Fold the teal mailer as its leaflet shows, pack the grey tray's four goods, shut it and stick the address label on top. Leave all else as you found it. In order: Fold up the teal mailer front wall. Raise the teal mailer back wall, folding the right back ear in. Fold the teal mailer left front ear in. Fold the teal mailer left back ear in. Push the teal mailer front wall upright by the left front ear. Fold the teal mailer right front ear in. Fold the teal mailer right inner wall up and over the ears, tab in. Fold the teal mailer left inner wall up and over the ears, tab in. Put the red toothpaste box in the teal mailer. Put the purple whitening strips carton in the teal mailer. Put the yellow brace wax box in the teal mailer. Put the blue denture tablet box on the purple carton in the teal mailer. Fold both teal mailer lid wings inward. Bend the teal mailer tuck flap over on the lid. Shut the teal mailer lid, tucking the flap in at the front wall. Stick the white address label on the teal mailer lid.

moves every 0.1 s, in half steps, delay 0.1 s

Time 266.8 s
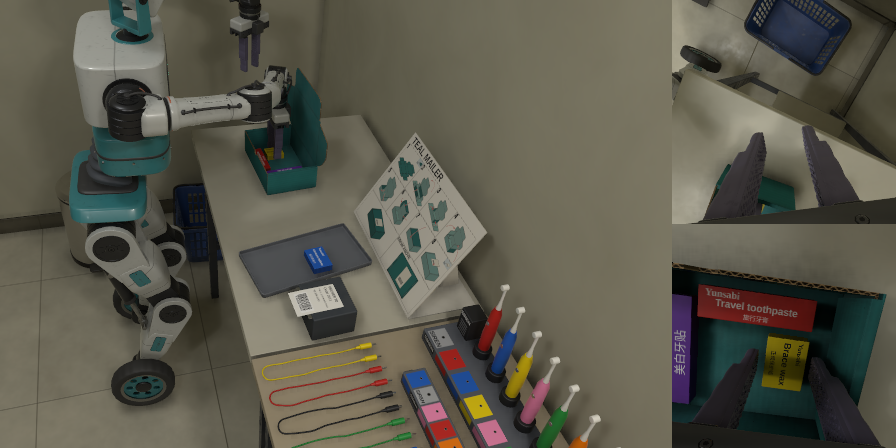C541 R481791676500600500463500593054e473706602 L456749726500600500561500579039e390691759

R501404497
R505406478e510442478
R512420459498502501500
R515452456498516501500
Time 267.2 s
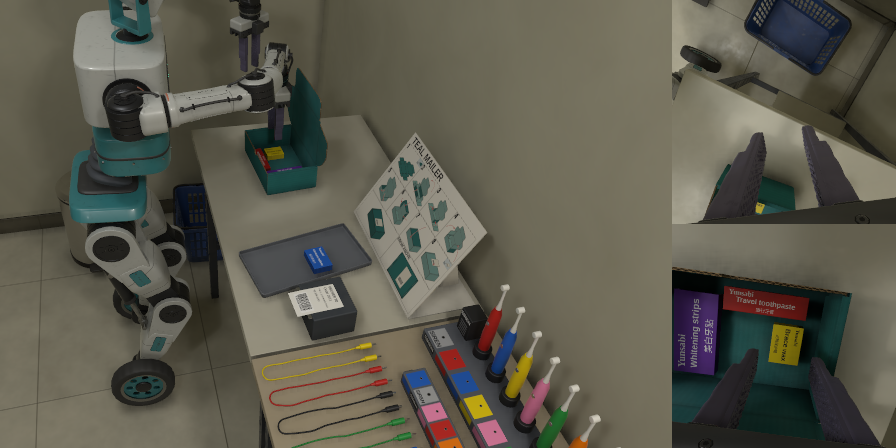C541 R482771673500600500463500593054e475694597 L456749726500600500561500579039e390691759

R515484456500530500503
R520498441500536500500
R527500422500538500500
R530500413498538501500e515486418
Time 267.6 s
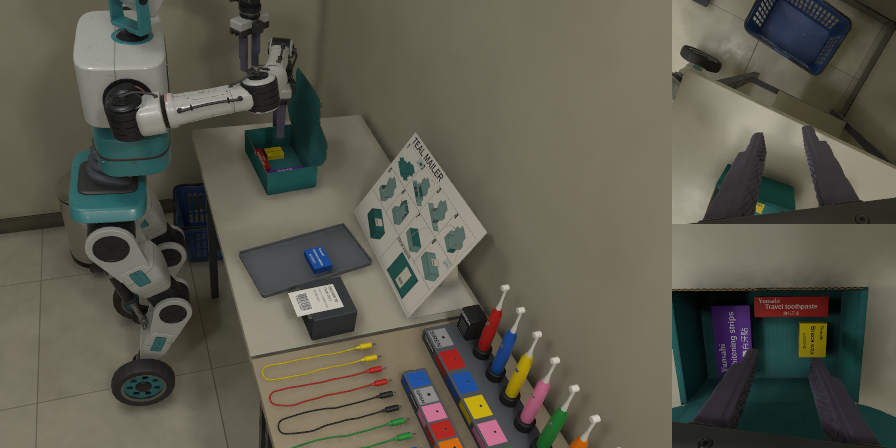C541 R486767660501600500485500599057e479692583 L456749726500600500561500579039e390691759

R529500411498538501500
R528502412498538501500
R528502412498538501503
R530500413500538500500
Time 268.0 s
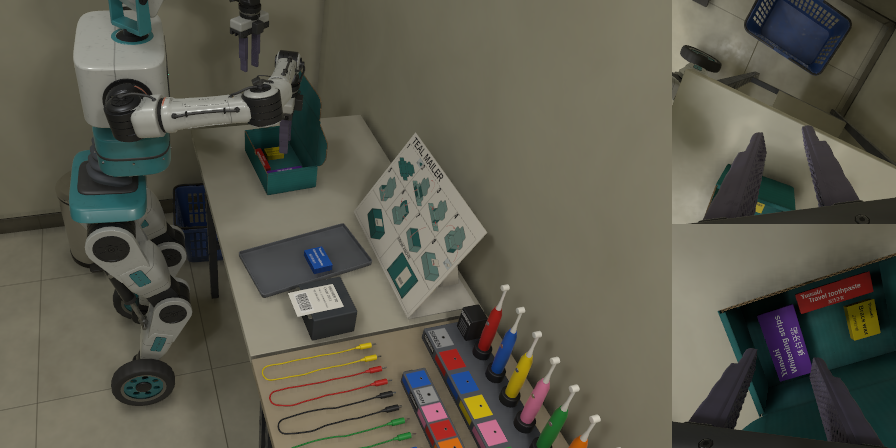C541 R492767641500600500514500599060e480691565 L456749726500600500561500579039e390691759

R530500413500538500500
R528500412498538501500e487494423
R528500412498536501500e484492430
R529500414498536501500e482498433
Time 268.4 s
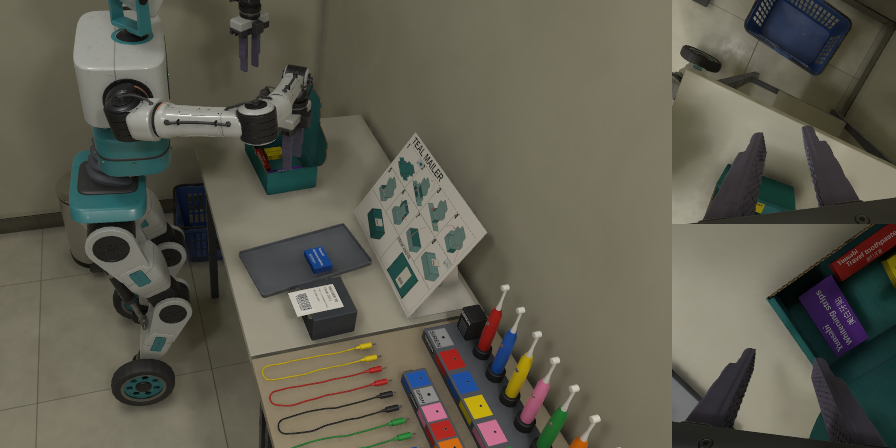C541 R499767621500600500542499591060e478690547 L456748726500600500561500579039e390691759

R530500413500538500503e478504431
R528500412500538500500e476504435
R528500412498538501504e474504439
R530500413498538501500e472502444
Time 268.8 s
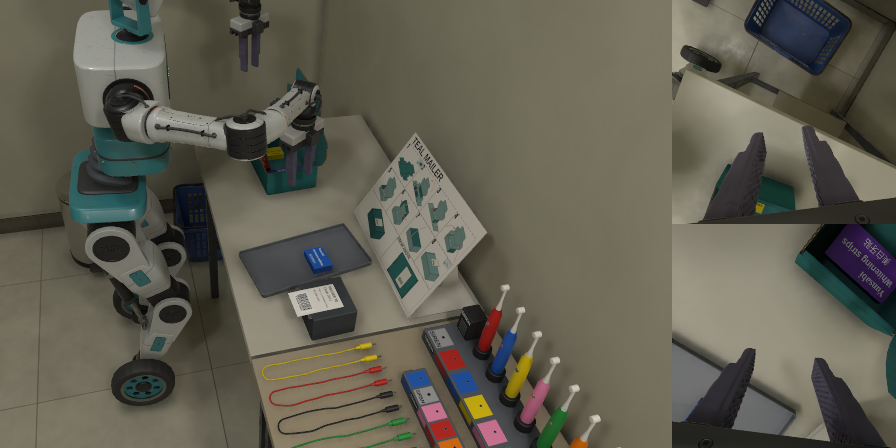C541 R505767602500600501566499575060e472691533 L456748726500600500561500579039e390691759

R530500415500538500500e472504447 L500500500
R525500423500538500500e473502456
R522502432497536499500
R521502442497530499500
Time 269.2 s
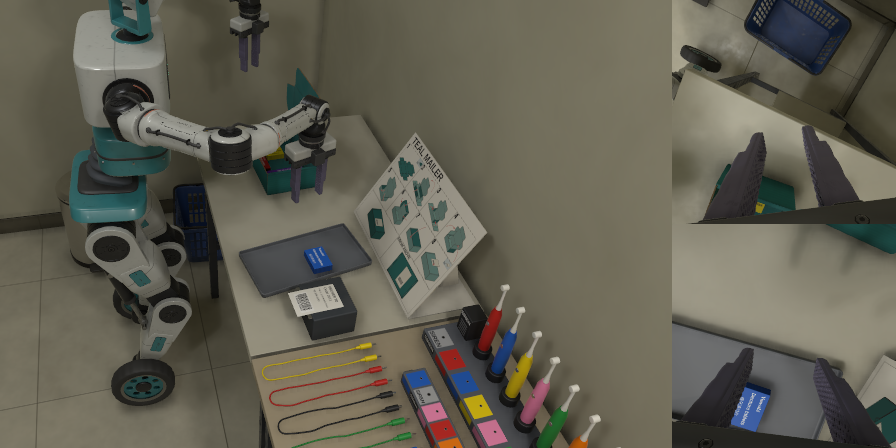C541 R511767584500600501585500553064e466692523 L456749726500600500561500579039e390692759

R521508442500524500500
R524524429500514500500
R527538415
R529552411
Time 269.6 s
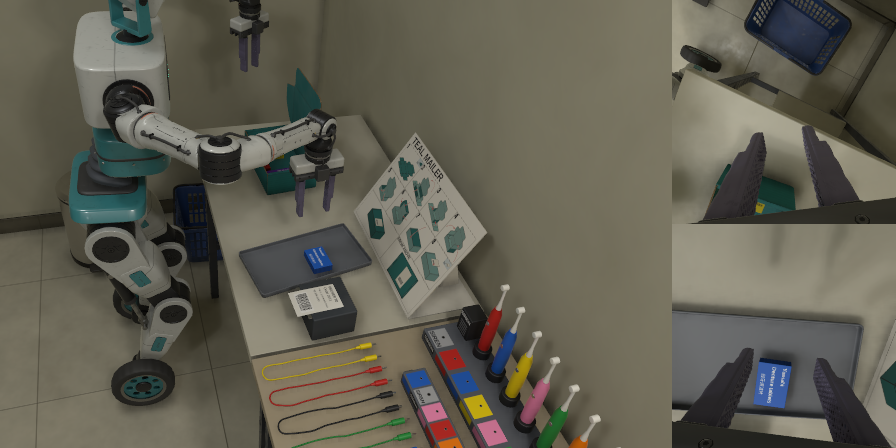C541 R515771569500600500592500540064e461695516 L456748726500600500561500579039e390692759

R526554420e486518481
R515536453
hold
R500500500
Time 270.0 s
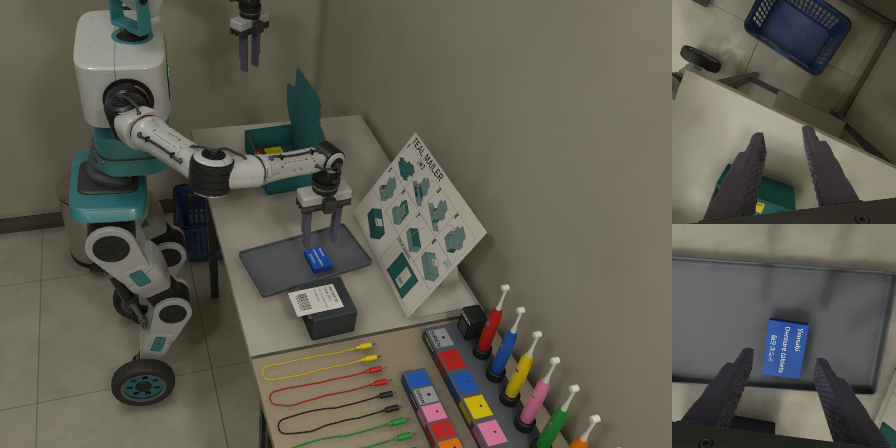C541 R520780556500600501592500540064e459698513 L456748726500600500561500579039e390691759

hold
R500504500
R500528500
R500554500
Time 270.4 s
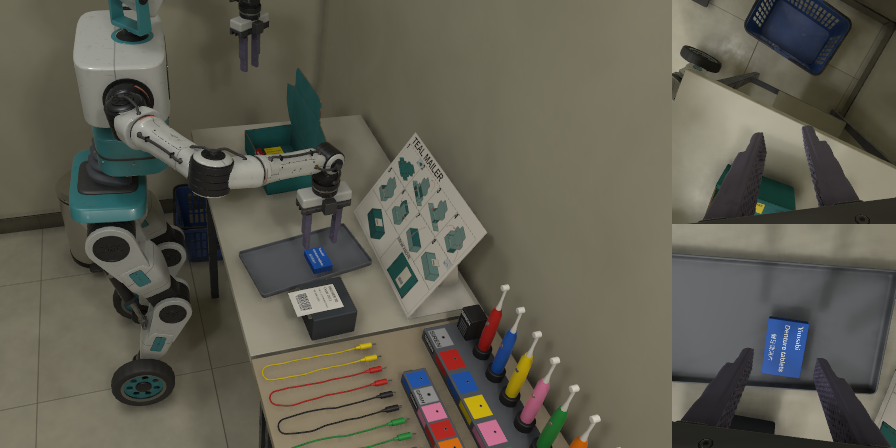C541 R520781556500600500592500540064e460699514 L456749726500600500561500579039e390691759

R500562500
R501556502500500500497
R501538502
R500522500
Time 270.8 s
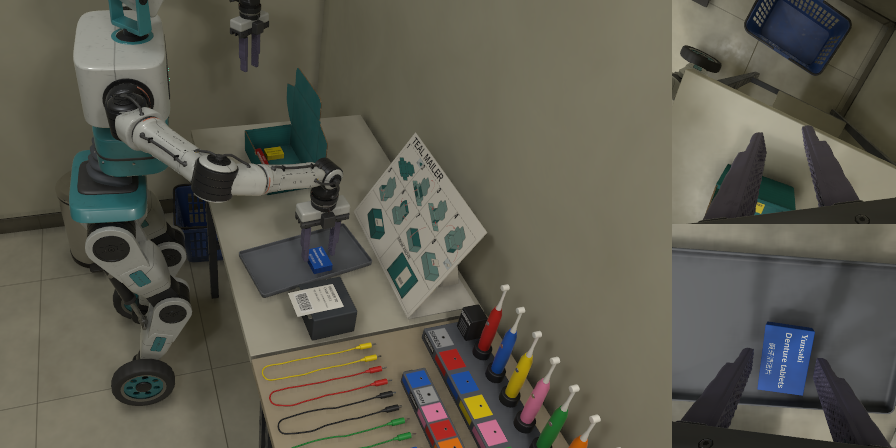C541 R520793556500600500592500540064e461703515 L456749726500600500561500579039e390691759

R500510500
R500506500500500500497
hold
R500502500500500500497
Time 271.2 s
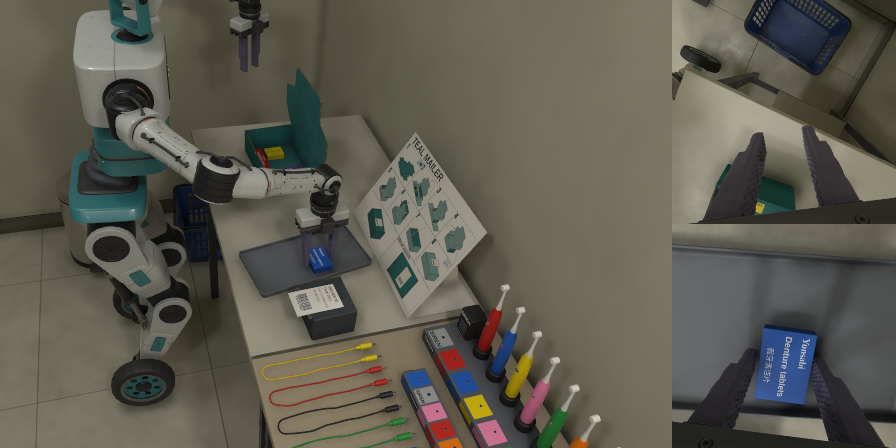C541 R520796556500600500592500540058e462703516 L456749726500600500561500579039e390691759

R500502500
R500502500500500500497
hold
R500500500500500500497
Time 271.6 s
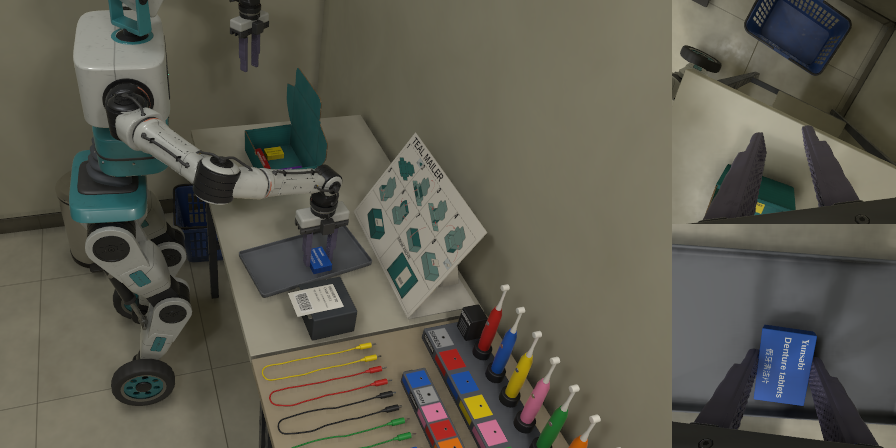C541 R520796556500600500592500540052e462704516 L456749726500600500561500579039e390691759

hold
hold
R500456500e493478493 Le500502500
R500410500e487466487
R498390501e484462486
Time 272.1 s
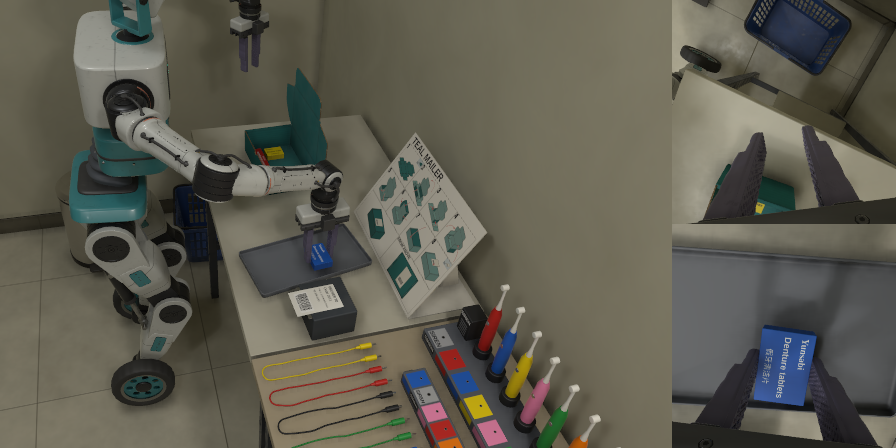C541 R520786556500600500592500540051e460700514 L456749726500600500561500579039e390691759

R498396504500500500500
R495418522500494500500
R488444541500486500500
R485472552498476501500
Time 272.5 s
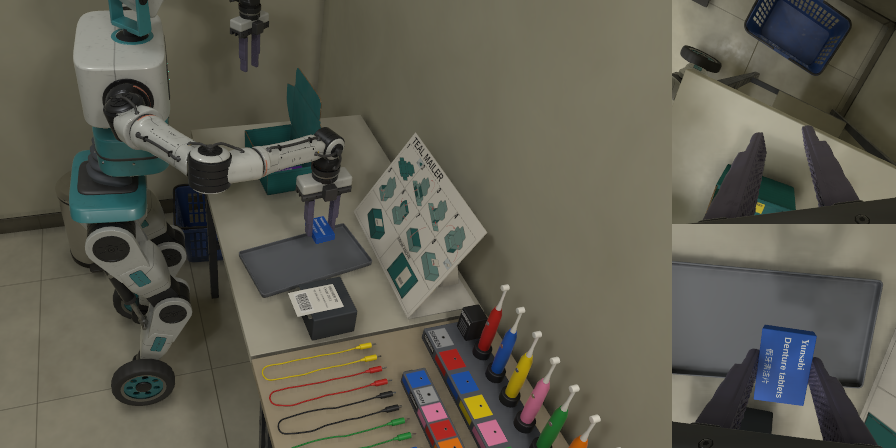C541 R518768560501600500590499544051e459694514 L456749726500600500561500579039e390691759

R482492558498466501500
R480500567501462502500
R478500575501462502500e525492532
R478500578500464500500e524486535
